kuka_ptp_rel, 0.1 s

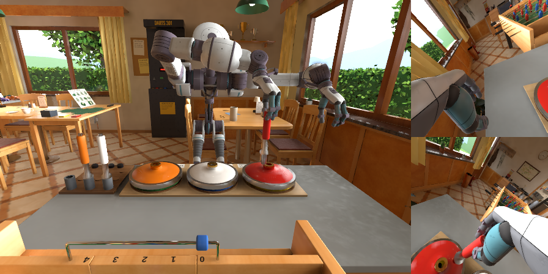R joints 139 7 -102 95 -109 72 -96, 718 239 348, 0 0 -100, 99 17 0, 22, tips 22 36 153, 31 78 154, 6 79 154. L joints 112 93 -78 116 66 -68 47, 623 572 302, -1 1 -100, -94 -34 1, 50, tips 22 -23 153, 30 -93 154, 6 -93 154. Torso joints 406. Base. Camera 1563 -42 505, -96 1 -29, 1 100 1

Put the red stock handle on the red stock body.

R: PTP_REL {A1 -0.01, A2 -0.29, A3 0.07, A4 -0.22, A5 0.03, A6 0.08, A7 0.04}
R: GRIP(7.6)
